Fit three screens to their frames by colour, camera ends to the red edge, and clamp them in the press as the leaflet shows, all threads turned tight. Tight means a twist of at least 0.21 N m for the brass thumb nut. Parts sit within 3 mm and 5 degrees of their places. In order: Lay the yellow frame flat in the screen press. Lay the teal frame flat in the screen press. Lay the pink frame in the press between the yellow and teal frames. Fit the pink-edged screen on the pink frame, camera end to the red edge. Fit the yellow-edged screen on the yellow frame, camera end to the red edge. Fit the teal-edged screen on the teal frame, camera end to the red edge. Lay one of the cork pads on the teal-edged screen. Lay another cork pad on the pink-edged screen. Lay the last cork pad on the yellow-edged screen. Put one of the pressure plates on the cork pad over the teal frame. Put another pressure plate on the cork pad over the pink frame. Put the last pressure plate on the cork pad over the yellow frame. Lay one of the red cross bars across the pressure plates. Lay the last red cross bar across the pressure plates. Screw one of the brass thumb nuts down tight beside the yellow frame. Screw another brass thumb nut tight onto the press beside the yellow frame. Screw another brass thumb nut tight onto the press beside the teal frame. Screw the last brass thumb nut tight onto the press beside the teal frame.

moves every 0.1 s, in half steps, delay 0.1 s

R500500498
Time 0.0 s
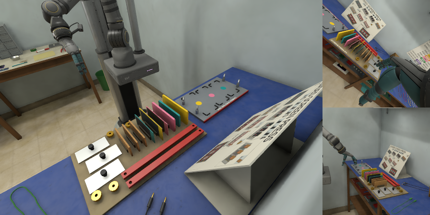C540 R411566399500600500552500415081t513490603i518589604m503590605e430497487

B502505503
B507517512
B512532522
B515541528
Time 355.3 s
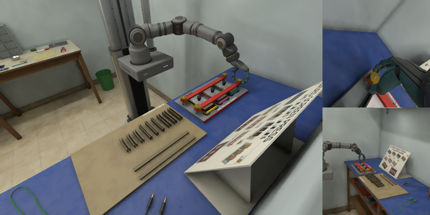C540 R595615430500600500579500438037t513515604i520564605m506564606e523557503

R500498498500454500500
R498498498500454500500
R498498498500454498500
R498500498500454500500e500498466
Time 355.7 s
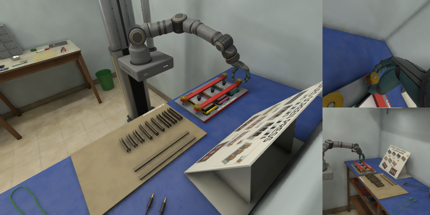C540 R595615430500600500592500462037t513515604i520564605m506564606e523554498

R498498498502454500500
R498500498502454500500
R498498498502456500500
R498498498500456500500
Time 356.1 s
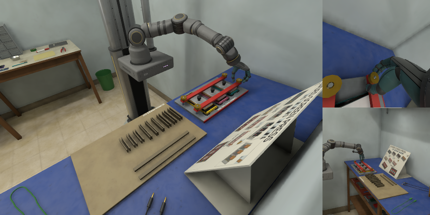C540 R595615430500600500599500489037t513515604i520564605m506564606e523554491

R498498498500454500500
R496500498500454500500
R496500496502456500500
R498498496502460500500
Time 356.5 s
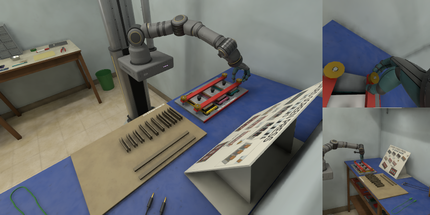C540 R595615430499600500599501516037t513515604i520564605m506564606e522555482

R498498498502466500500
R498498500500474498500
R498498500500482498500
R498498500500488498500
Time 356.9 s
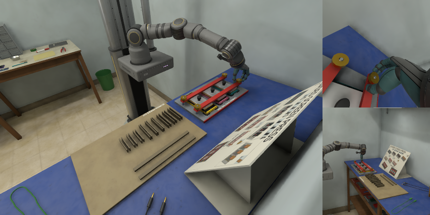C540 R594615430500600500593500536037t513515604i520564605m506564606e520557476

hold
R498500498500496500500
hold
hold
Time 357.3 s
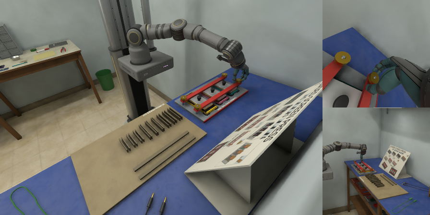C540 R594615430500600500592500540037t513515604i520564605m506564606e520558474

hold
R500498500
hold
hold
hold
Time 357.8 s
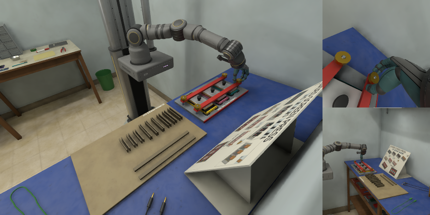C540 R594615430500600500592500540037t513515604i520564605m506564606e520558474

Rt500505500i500495500m500494499
hold
Ri500495500m500494500
R498498498502502500500t500504500i500495500m499500500
Ri500495500m500501500
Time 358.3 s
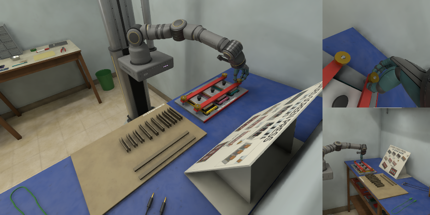C540 R595615430500600500592500540027t513520604i520559605m505560606e520558474

R496498498500504500500t500504500i500499500
R498498498500506500500t500504500
R498498498500510500500t501508498i499494498m500495498
R498498500500516500500t501516495i499488497m499490497
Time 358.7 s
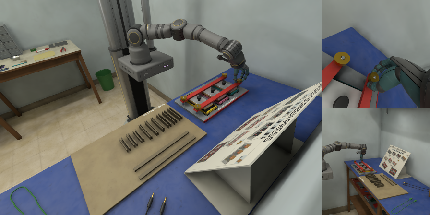C540 R594614430500600501593500536025t513522605i520559606m506561605e520557475

R498498500500524500500t502523491i498484495m499486495
R498498498500534500500t502520493i498487496m500490496
R498498498500540500500t502515496i498490498m500492498e508492554
R498498496498544500500t502516495
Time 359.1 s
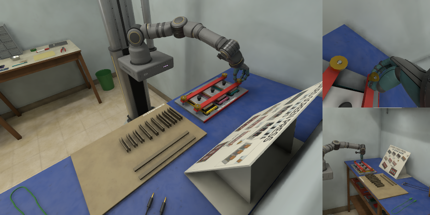C540 R594615430500600501598500519021t512524604i520556605m506559605e522555482

R498498496498546500500t504517494i498490497m499491497
R498498496498546500500t505520493i498489496m499489496
R498498494500548500500t505522492i498488496m499488496
R498498494500548500500t506521492
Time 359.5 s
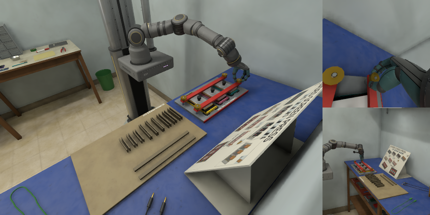C540 R595615431500600501600500493020t510525604i521554605m505559605e523554491

R498498492500548500500m500487495
R498498492498544500500t508521492i497490497
R496498490498540500500
R496498490498538500500
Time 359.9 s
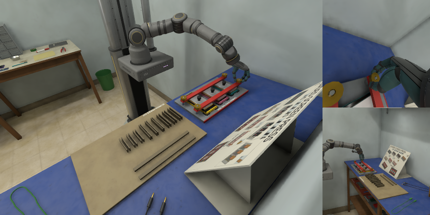C540 R595615431500600501595500468019t509525603i521553605m507560605e523554498

R496498490498536500500t510521492
R496498490498530500500
R493498488500524500500
R493498488500518500500t512522492
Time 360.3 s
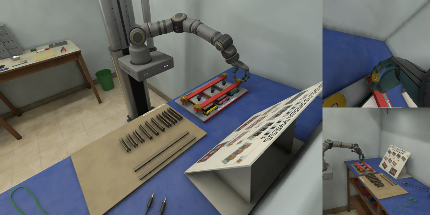C540 R595615431501600500588500452019t508525603i521553605m507560605e523555501

R493498488500516502500
R493498488498516502500
R493498488498516502500
R493498488498516500500t512522491m497485494
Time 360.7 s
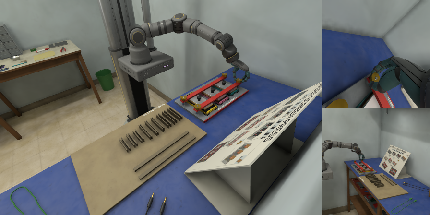C540 R595615431500600500584500446019t509525604i521553605m507560605e523556503

R493498488500514500500
R491498486500514500500
R498498498500498500500t513522491
hold
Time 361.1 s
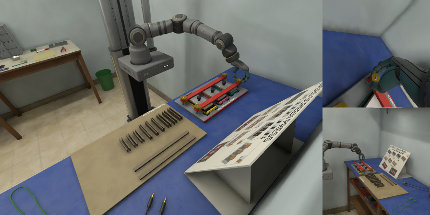C540 R595615431500600501582500442019t510525603i521553605m506560605e523556503

hold
Rt502514495m500485494
R492498494t493506498m500489496
R496496500500500500500t493501500
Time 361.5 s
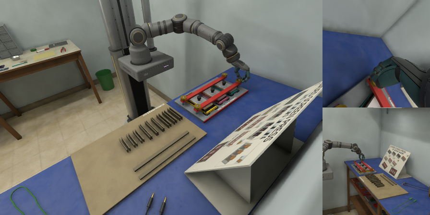C540 R596615431501600501583500444000t522542598i519550604m505558604e523556503

Rt493504499i499492497m500487496
R496498498t494505499i499491497m500486496
Ri499491497
Rt495506498m499486495
Rt495507497i499492498m499485495
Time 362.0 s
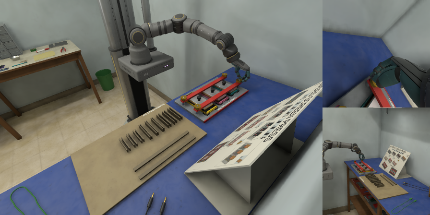C540 R597614432501600500583499444000t521542599i519547604m505556606e523556503

Rt496506497m500486495
R490500496t494496501i500501500m500492497
R488500495500502502500t492481504i501512501m500502499
Rt492473505i501515502m500507500
Rt491471504i501516501m500507499
Rt489470504
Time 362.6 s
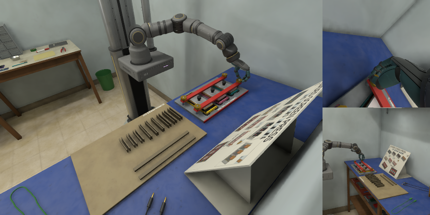C540 R596614432501600500583499444012t521535600i520558606m505561606e523556503

Rt488474502i500504500m500502500
Rt497495500
R500500500500498500500t501504500
R498500498500492500500t503508501i500499500
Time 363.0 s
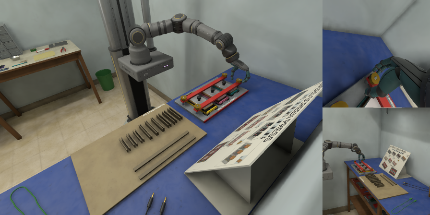C540 R595614431500600500583500444044t510508604i520565606m505564605e522556503

R498498498500484500500
R498498498500472500500
R498498498500464500500
R498500496500458500500
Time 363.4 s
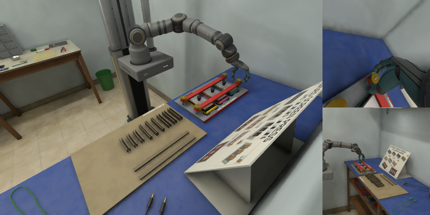C540 R595614431500600500588500453037t513514605i520564606m505564605e523554500

R498498496500454500500
R498500496500454500500
R496498496502454500500
R496498496502454500500
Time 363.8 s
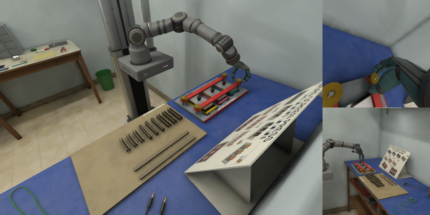C540 R595615431500600500598500479037t513515605i520564606m505564605e522552494

R496498496502454500500
R498498496500454500500
R498500496500454500500
R496498496500454500500
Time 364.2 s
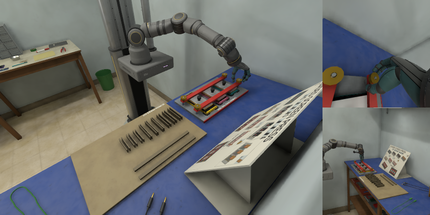C540 R595614430500600500600500507037t513515605i520564606m505564605e522553485

R496500498502456500500
R496498498500464500500
R498500498500472500500
R498498498500480500500
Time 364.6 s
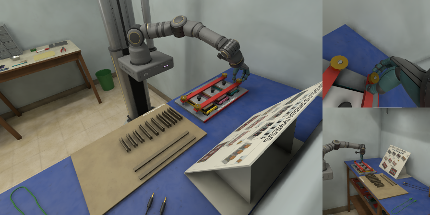C540 R594615430499600500595501531037t513515605i520564606m505564605e520555477

R498500498502486500500
hold
R498500500500496500500
R498498498
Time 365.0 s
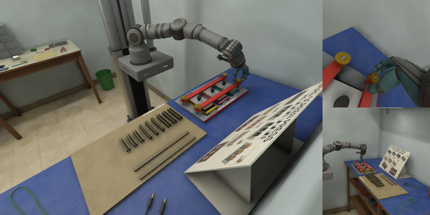C540 R594615430499600500592501539037t513515605i520564606m505564605e520557474

hold
hold
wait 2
R498498500502500498500t500504500i500495500m500496500
Rt500505500i500494500m500495500
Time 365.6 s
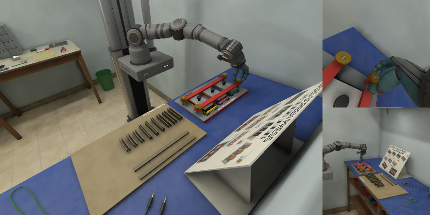C540 R594615430499600500592501539037t513515605i520564606m505564605e520557474

Rt500505500i500493500m500495500
Rt500506500i500493500m500499500
R498500498500502498500t500506500i500493500
Rt500506499i500499499
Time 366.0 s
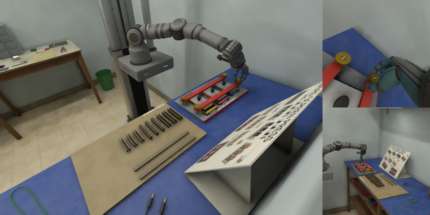C540 R594614430500600500592500539026t513521605i521557606m505561606e520556474

R498500498500506500500t500506499
R498498498500510500500t501509497i498491497m500494498
R498498498500518500500t501516495i498486497m500490497e507496528
R498498498500524500500t502517494i498485496m500489496
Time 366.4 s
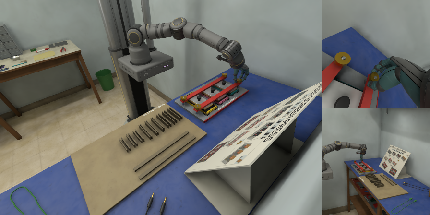C540 R594615430501600500593499536022t513524604i521556605m505560605e520556477

R498498496500532500500t502518494
R498498496500540500500t504521493i497487496m499489496
R498498496500546500500t505523491i496486495m499487495
R498498496498548500500t506524490m499486495
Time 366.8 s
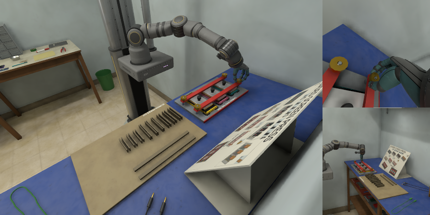C540 R594615430501600501599499517020t510524604i522554605m506560605e522554485

R498498494498548500500t508524491
R498496492498548500500t510524491
R498496492500548500500t512524491i497487496
R498496490498548500500t514525491
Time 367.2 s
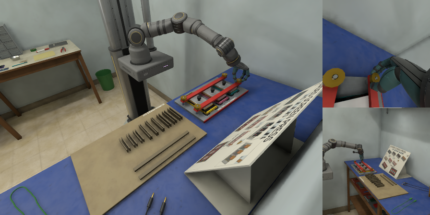C540 R594615431501600500599499490020t505524604i521552605m506561605e522552493

R495498488498546500500t511525490i497488496m498484494
R495498486498542500500t506523491m498483494e501512532
R495498484498540500500
R493498484498540500500t501519492m499482493
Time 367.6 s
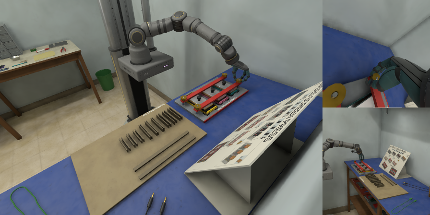C540 R595615432501600500594499466008t519533602i520547604m505560605e523553499

R491496482498540500500t497514494i498491497m499481493
R489496482498538500500t496514494i498492497
R487496481498538502500t496514494i498492497m499485495
R485496483498536502500i498492497
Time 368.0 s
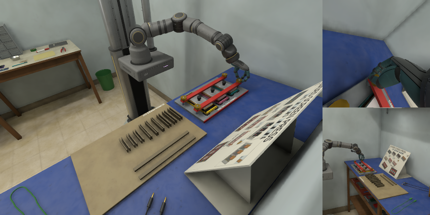C540 R596615432501600500585499447002t520537601i520545604m505558605e522555503

R485496481498528502500
Rt496514493i498491496m499484494
Ri497489496m499483494
Ri497490496
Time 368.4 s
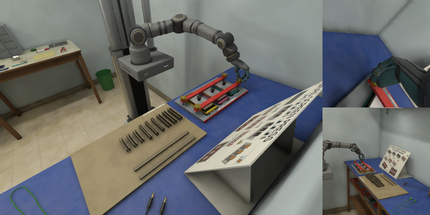C540 R596615432501600500577499436000t520540600i520545604m507559606e522556505

Rt496512494
R496498498500500500500i497489495
hold
hold
Ri499488495
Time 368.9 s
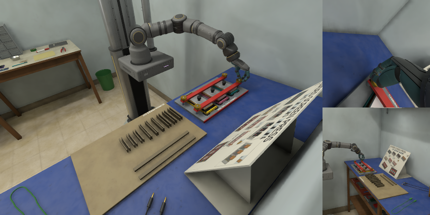C540 R597614432501600500577499437000t519541600i518546605m507557606e522556505

R498498500500500500500i499488495
hold
Ri497490496m498484494
Ri497491496
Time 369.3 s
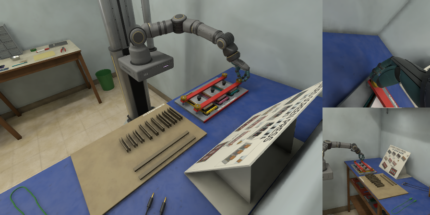C540 R597614432501600500578499437000t518541600i521545605m506556606e522556505

R498498500500500500500t497510493
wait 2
Rt497510493i498491496
hold
R492498496t497507495i499494497m499487494
R481498487500504502500t496494500i500504501m499495497
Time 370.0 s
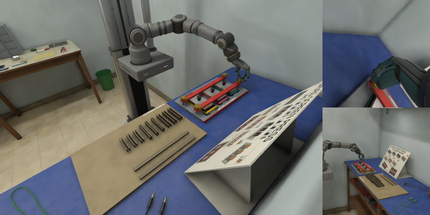C540 R597615432501600500578499437000t517540599i520545605m506555606e522557505

R475498481500506502500t495480503i502516503m499504499
Rt494472504i502518503m499508500
R481498485t492472504i501517501m499507499
Rt489471505m500505499
